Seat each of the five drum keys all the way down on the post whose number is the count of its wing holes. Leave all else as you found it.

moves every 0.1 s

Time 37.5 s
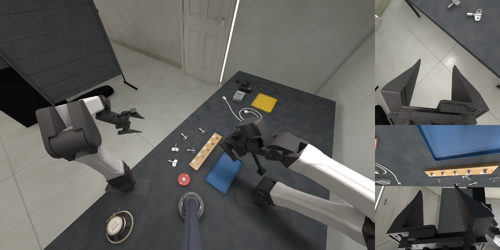C550 R552632324468579553432519429075 L437632361553578534493544410075

R500500500500500500472
R495500502499497501500
R487500504498493502500
R476502508498487504500
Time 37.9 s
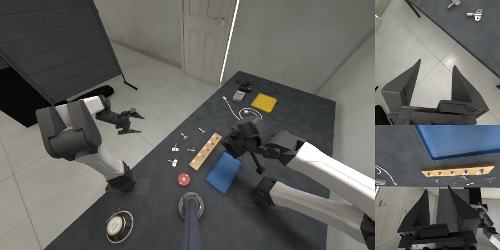C550 R549632325464579549436517425047 L437632361553578534493544410075

R468506510498483506500
R463510512497481507500
R461512513497480507500
R460514513496479507500
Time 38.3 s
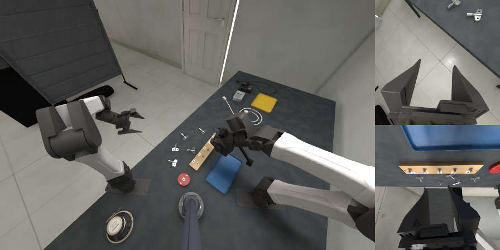C550 R535637329447578534455508411047 L437632361553578534493544410075

R460514512497479507500
R462515511497479507500
R462516511497479507500
R461517511496479507500
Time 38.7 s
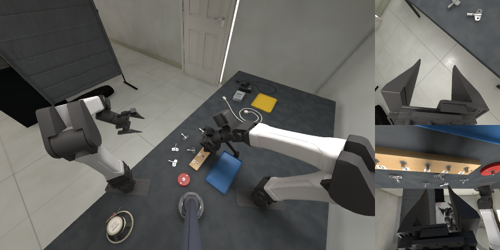C550 R521643332435575513479500402047 L437632361553578534493544410075

R462517511496479507500
R466517510497481506500
R472515508498485506500
R482512506499490504500
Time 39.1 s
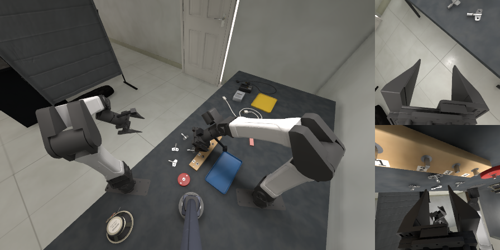C550 R511648335429571496500495400047 L437632361553578534493544410075

R489507503
R494503502
hold
R498500501500499501500
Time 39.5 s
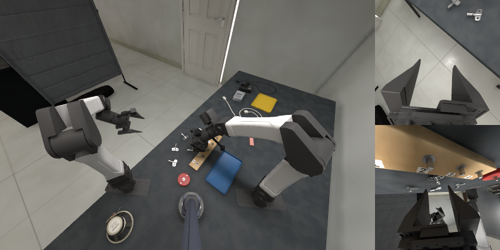C550 R508650336429570493504494400047 L437632361553578534493544410075

R498499501
hold
hold
R499504500500499501500
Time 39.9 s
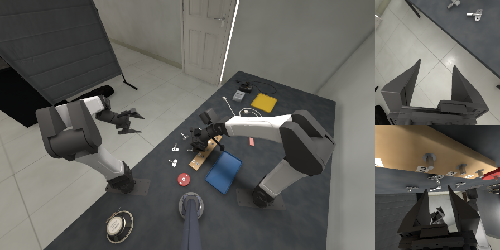C550 R508650336428570493504494400047 L437632361553578534493544410075

R499511501500498502500
R498515501
R498515501
R498512501500499502500
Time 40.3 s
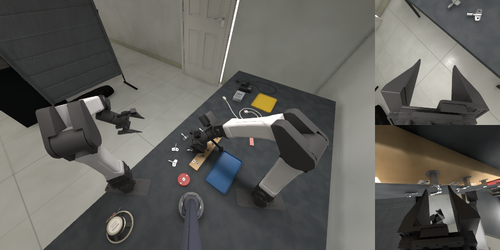C550 R508656336428569492505493400047 L437632361553578534493544410075

R498508500
R499505500
hold
R499501500
hold
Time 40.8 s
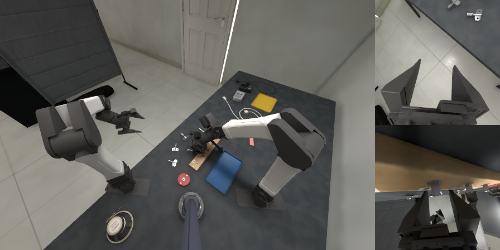C550 R508657336427568491506493400047 L437632361553578534493544410075

R500501500501500500460
R500501500501499500460
R500501501501500500460
R500501500500500500490
R500501500500500500490
R500498500500500500490
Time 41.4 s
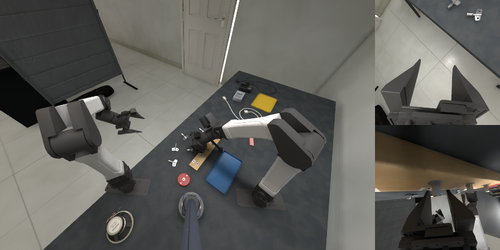C550 R507657336427567492506494400037 L437632361553578534493544410075

R500493500
R500487500
R500480500
R500483499
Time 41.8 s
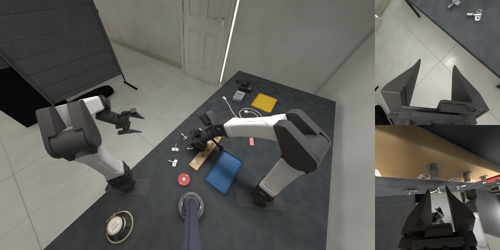C550 R507652336427567492506494400037 L437632361553578534493544410075

R500490500
hold
R500498500
hold
R500497499498502499500
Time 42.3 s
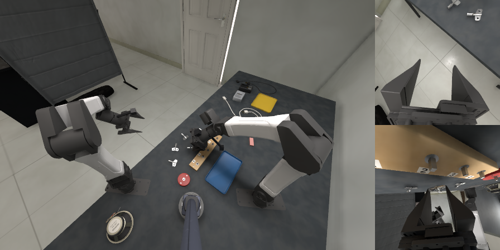C550 R507651336427567491506494400037 L437632361553578534493544410075

R500494498495504497500
R501493497491508495500
R502493496488511493500
R502494494485512492500
